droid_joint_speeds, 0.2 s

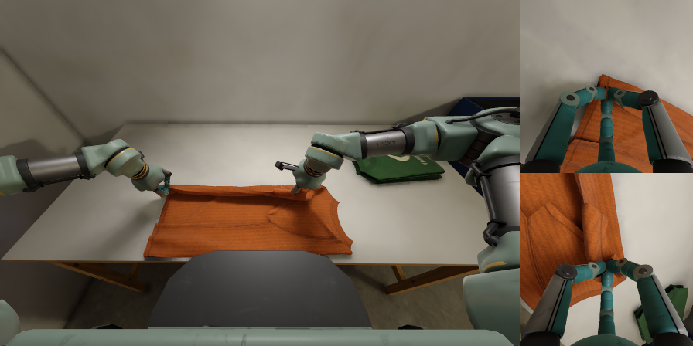R joints 95 37 -107 123 -140 88 -72, 479 -138 910, 33 3 -94, 70 -68 22, 2, tips 0 -9 144, 8 4 144, -8 6 144. L joints 92 63 -112 110 -131 69 5, 507 359 859, 32 0 -95, 82 -50 27, 2, tips 0 10 143, 7 -3 143, -7 -4 143. Torso joints 359. Base. Head 0 48. Camera 105 1 1392, 67 0 -75, 0 -100 0

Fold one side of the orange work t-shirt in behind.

[-0.13, -0.01, -0.09, 0.12, -0.31, 0.04, 0.28, 0.92, 0.000, 0.000, 0.000, 0.000, 0.000, 0.000, 0.000, 0.000, 0.000, -0.07, 0.05, 0.00, 0.08, -0.15, -0.08, 0.13, 0.93, 0.000, 0.000, 0.000, 0.000, 0.000, 0.000, 0.000, 0.000, 0.000, 0.000, 0.000, 0.000, 0.00, 0.00, 0.00]
